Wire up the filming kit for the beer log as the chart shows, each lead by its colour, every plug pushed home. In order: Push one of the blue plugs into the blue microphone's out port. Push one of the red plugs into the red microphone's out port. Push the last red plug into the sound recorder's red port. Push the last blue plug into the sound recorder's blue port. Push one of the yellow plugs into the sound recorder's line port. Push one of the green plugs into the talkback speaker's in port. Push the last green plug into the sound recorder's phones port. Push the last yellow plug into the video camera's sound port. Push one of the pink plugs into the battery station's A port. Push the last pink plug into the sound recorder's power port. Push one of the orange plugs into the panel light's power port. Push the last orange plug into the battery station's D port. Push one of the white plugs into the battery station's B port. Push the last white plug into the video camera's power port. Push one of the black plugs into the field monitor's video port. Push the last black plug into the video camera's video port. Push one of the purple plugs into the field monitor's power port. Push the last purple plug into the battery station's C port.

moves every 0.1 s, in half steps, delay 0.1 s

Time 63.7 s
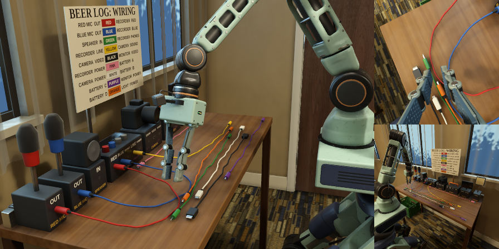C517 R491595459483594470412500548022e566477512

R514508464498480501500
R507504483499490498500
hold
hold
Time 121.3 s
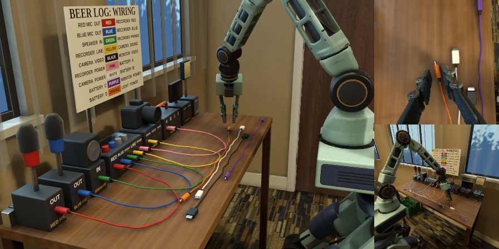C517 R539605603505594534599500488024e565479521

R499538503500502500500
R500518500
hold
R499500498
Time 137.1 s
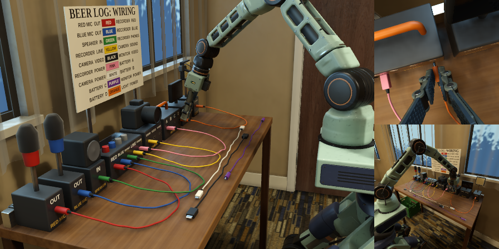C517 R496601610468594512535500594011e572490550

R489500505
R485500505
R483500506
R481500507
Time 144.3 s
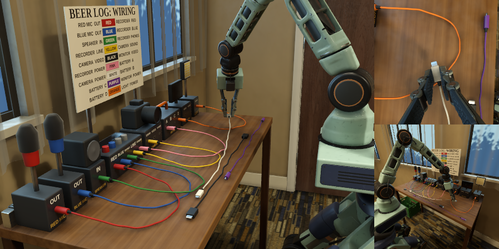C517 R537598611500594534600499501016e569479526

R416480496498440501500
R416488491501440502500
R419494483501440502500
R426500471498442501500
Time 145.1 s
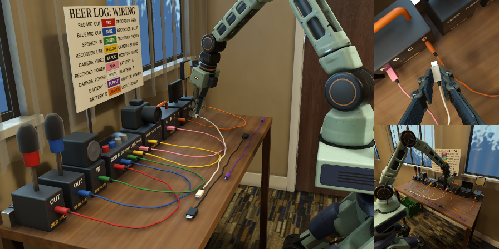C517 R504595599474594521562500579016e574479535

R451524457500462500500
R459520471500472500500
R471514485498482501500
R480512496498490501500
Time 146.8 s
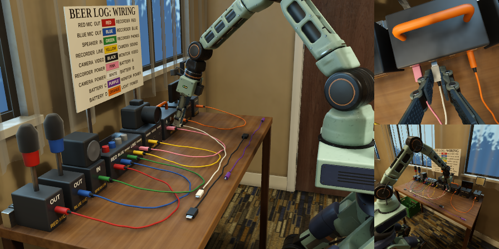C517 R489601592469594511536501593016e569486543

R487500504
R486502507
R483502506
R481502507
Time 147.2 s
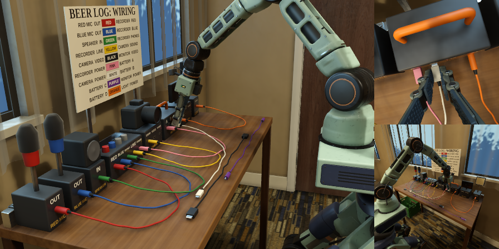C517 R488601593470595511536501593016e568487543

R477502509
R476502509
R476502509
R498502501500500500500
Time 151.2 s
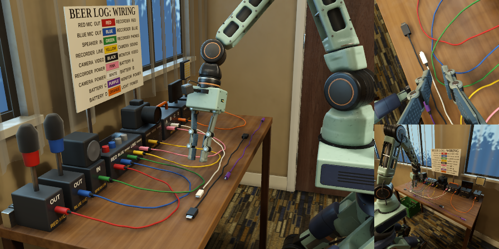C517 R507596488484594469411500546024e582472522

R505504460500486500500
R503502483
hold
hold
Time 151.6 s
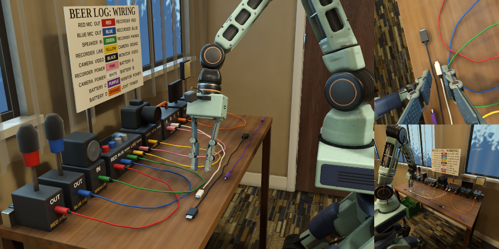C517 R508597478488594468406499535024e578473521

hold
R496514497500500500496
R495530494500498500500
R491546491499498498500
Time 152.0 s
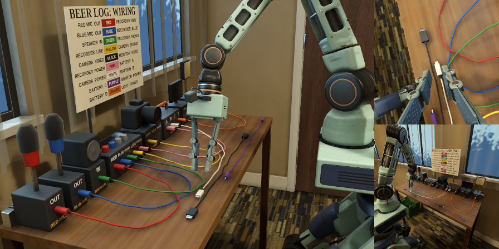C517 R508598478487594468406499535024e577473522

R491556491
R495550494
R499534498
R501516502
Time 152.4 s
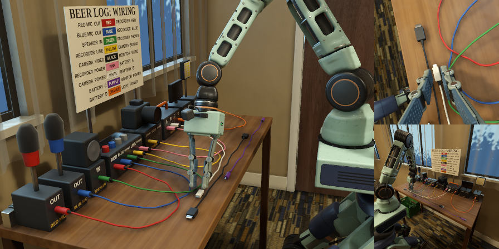C517 R507609476489594467406501534020e567479525

R500506500
hold
hold
R501500502500500500480
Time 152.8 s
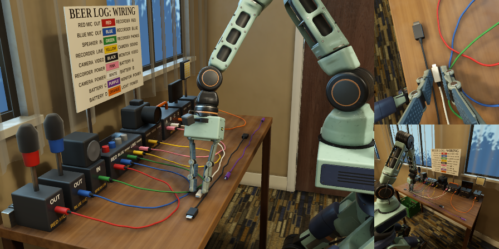C517 R507611476488594467406500534020e566480525

hold
R500500500
hold
hold
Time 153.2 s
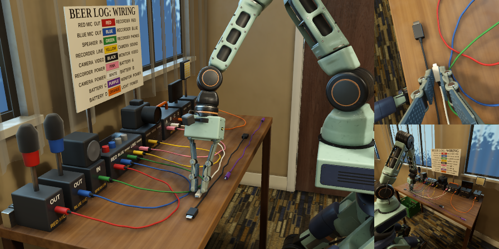C517 R507611476488594467406500534013e566480525

hold
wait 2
R495490503500504500500
R486480507500508500500
R471466514500518500500
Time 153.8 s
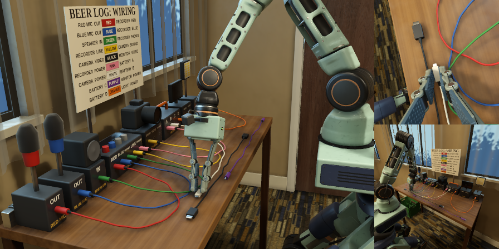C517 R506610476488594467406500535013e567479525

R457456525500528500500
R448450540500538500500
R442450554500546500500
R440458573500554500500
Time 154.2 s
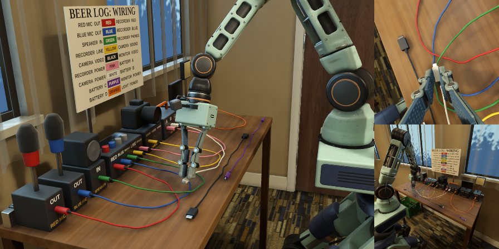C517 R498601482482594470416500554013e571476521

R439470587500560500500
R443480594500562500500
R451488597502560499500
R461492605503558501500
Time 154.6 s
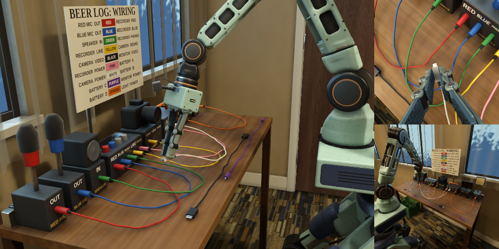C517 R484594499471594480447501585013e573474518

R474496612503556501500
R492502614502550499500
R508506618502546499500
R522510625503544501500
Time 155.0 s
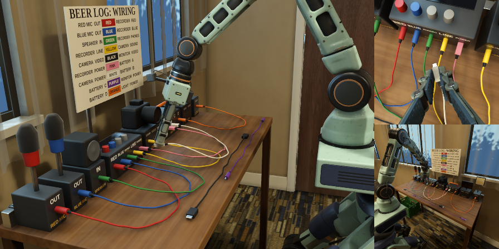C517 R478593523466594494486501599013e571475518

R530514628503542501500
R524518619500538500500
R512518605500534500500
R504520582502528499500
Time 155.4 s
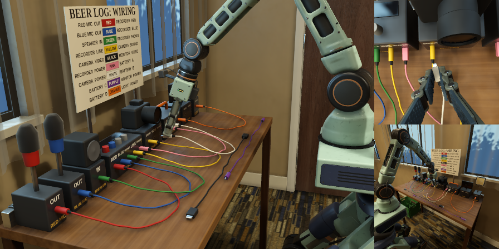C517 R483595550466594505518501598013e571476523

R496518562502522499500
R489514538502514499500
R489510519502506499500
R492504506
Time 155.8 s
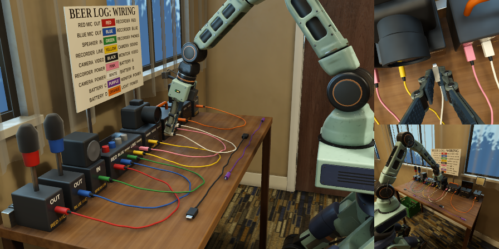C517 R483599565468594511534501594013e566480526

R498502501
hold
hold
hold
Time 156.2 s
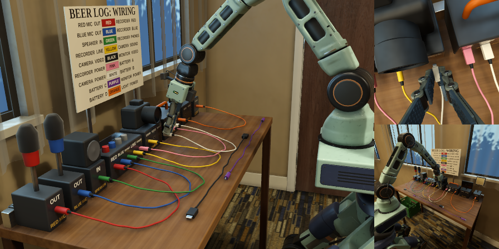C517 R482600566468594512535500594013e565481526

R496500502500502500500
R494500507
R493502508500502500500
R491502509
R489500505
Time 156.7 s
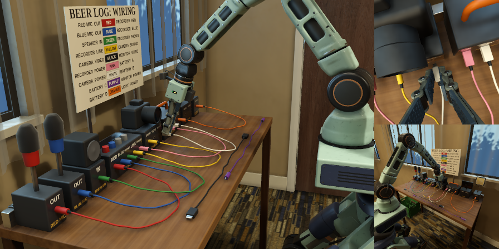C517 R481600567468594512536500593013e564481527

R491500504
R491500504
R489500505
R487500504
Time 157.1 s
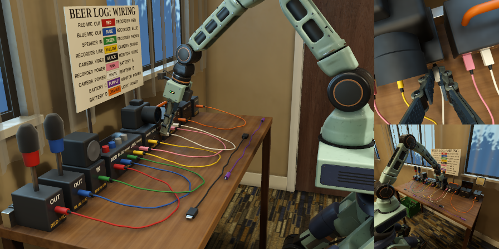C517 R479600568468594512536500593013e563483527

R483500506
R479500508
R477502509
R475502508
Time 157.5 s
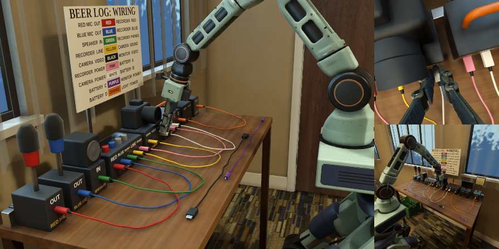C517 R478600568470595512537500593013e561484528

R475500508
R498502501500500500500
hold
hold
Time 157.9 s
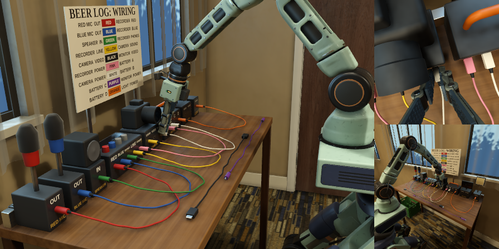C517 R477600568471595511536500593013e561484528

hold
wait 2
R498502501500500500511
hold
R498502501
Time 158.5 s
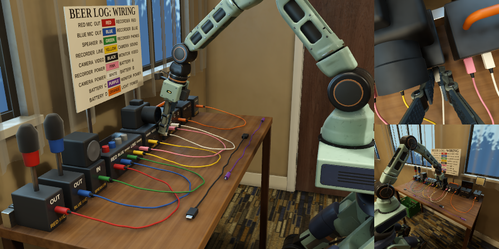C517 R477600568471595511536500593014e561484528

hold
hold
hold
R507490497500504500500
R517476494500508500507
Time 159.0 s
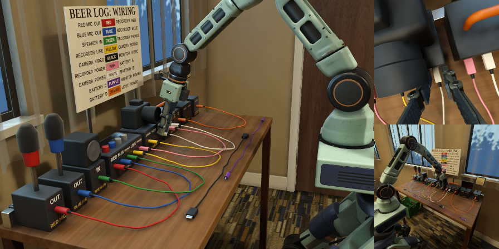C517 R477601569471595511536500593024e561484528

R535464494500518500500
R552458497500528500500
R572462501501540502500
R587470510502552499500
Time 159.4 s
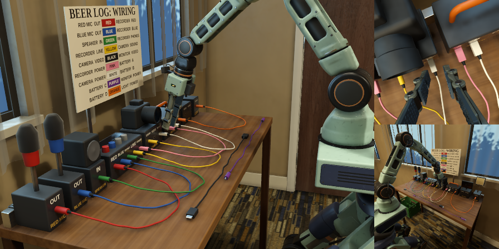C517 R484594568472595515549500587031e567478522

R594480515502558499500
R595488519502560499500
R598494520502562499500
R601500521499564498500
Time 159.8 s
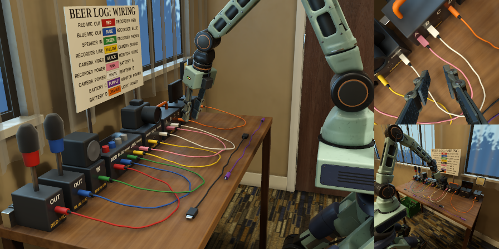C517 R504589570480594527580500560031e576472512

R601508521499564498500
R602514523501564497500
R601520521504562498500
R603524522502562499500
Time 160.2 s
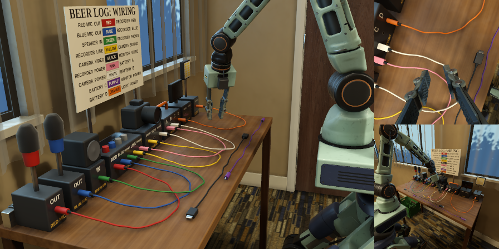C517 R526590575494594533599500516031e581469507

R595524519502556499500
R578520516501548497500
R553514510501534497500
R535510508501520497500
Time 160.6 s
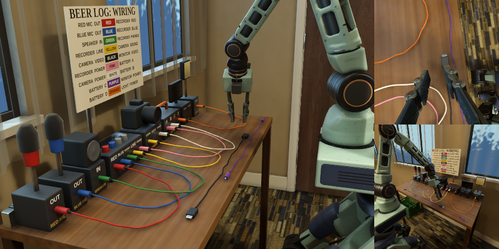C517 R547595579508594533597500474031e581469507

R517504503499510498500
hold
R500500500
hold
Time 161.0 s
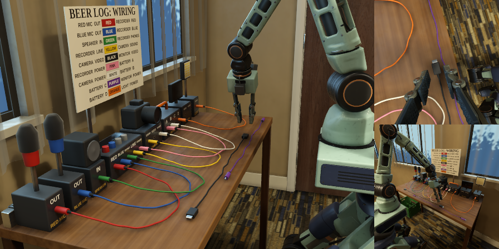C517 R551597580513594531593500464031e580470507

R501502502502500499496
R500514504
R500528509
R500546513
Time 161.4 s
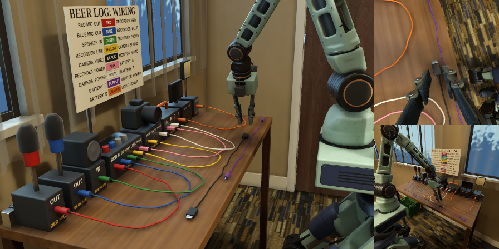C517 R552599580513594532593499464027e578470508

R498556514
R500550509
R499534503501500502500
R500516500
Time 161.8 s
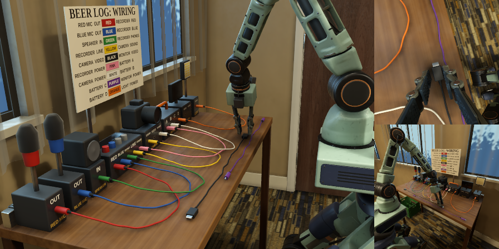C517 R551609583513594532593499464027e568475512

hold
R500500500
R500500500500500500473
hold
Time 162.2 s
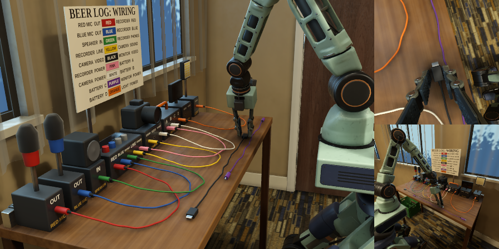C517 R551611583513594532593500464027e566476512

hold
hold
hold
hold
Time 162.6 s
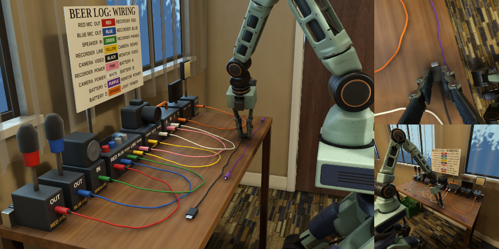C517 R551611583513594532593500464020e566476512

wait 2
R494492501500496500500
R485482505500490500500
R472468511500484500500
R462460518500476500500
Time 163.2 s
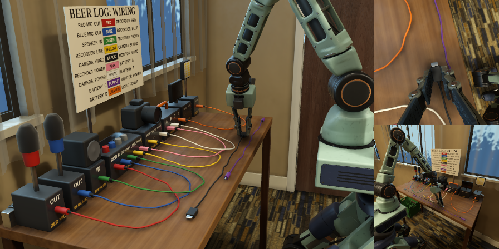C517 R550609583511594533595500467020e568476512

R452456529500464500500
R446458539500454500500
R443466547498448501500
R445478553498444501500
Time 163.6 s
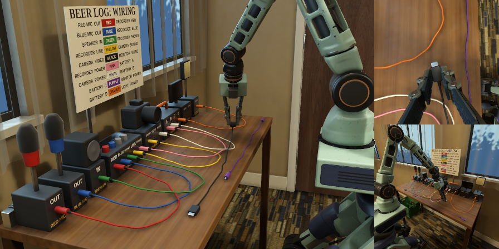C517 R539600589503594535600500493020e574473514

R450492557500440500500
R452498558500438500500
R453500560499438503500
R455502559499440503500
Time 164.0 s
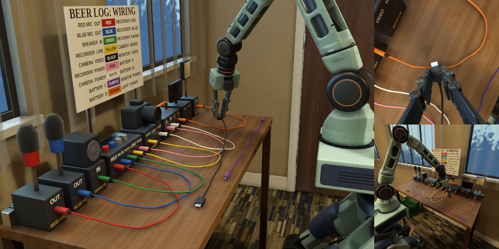C517 R528596602488594532593499537020e577475526

R453502560501438502500
R452502558501438502500
R451506555499442503500
R451510550499448503500
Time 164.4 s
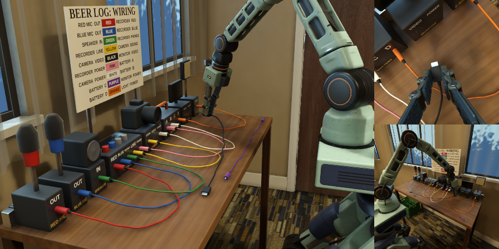C517 R517597614475594523567499575020e580481544

R455512541501458502500
R462512531501470502500
R472512520501482502500
R481510511503490501500
